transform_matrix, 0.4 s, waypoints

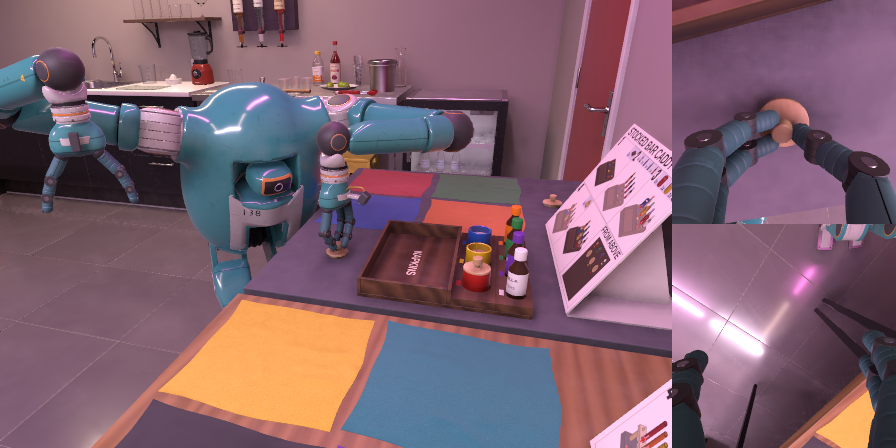R 328 -380 192, 0 0 -100, 0 100 0, 126, tips 0 -75 146, 12 74 147, -12 74 147. L 383 94 33, 0 0 -100, 57 -82 0, 9, tips 0 14 145, 12 -12 147, -12 -11 146. Base. Camera 1298 -259 485, -86 33 -38, 37 93 -2
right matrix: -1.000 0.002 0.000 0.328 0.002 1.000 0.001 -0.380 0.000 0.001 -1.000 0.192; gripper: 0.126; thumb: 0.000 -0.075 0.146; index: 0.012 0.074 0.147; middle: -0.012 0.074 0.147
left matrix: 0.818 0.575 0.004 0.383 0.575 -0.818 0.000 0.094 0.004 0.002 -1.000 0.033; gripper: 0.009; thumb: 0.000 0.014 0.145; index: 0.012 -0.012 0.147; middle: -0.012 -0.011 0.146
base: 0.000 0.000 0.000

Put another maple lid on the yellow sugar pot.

left matrix: 0.818 0.575 0.004 0.383 0.575 -0.818 0.000 0.094 0.004 0.002 -1.000 0.036; gripper: 0.000; thumb: 0.000 0.008 0.143; index: 0.012 -0.005 0.145; middle: -0.012 -0.009 0.145
